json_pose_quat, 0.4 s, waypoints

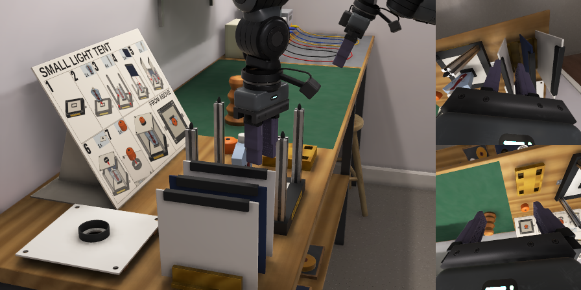R 366 -233 268, 37 1 -93, 0 100 1, 94. L 439 375 224, -1 -2 -100, 40 92 -2, 31. Base. Camera 233 1291 606, 28 -89 -36, -96 -30 -1
{"right": {"position": [0.366, -0.233, 0.268], "rotation": [0.191, 0.000, 0.982, 0.006], "gripper": 0.094}, "left": {"position": [0.439, 0.375, 0.224], "rotation": [0.002, -0.205, -0.979, 0.009], "gripper": 0.031}, "base": [0.000, 0.000, 0.000]}

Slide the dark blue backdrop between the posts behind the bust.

{"right": {"position": [0.366, -0.233, 0.267]}, "left": {"position": [0.506, 0.427, 0.209], "rotation": [0.000, -0.002, -1.000, 0.015]}}
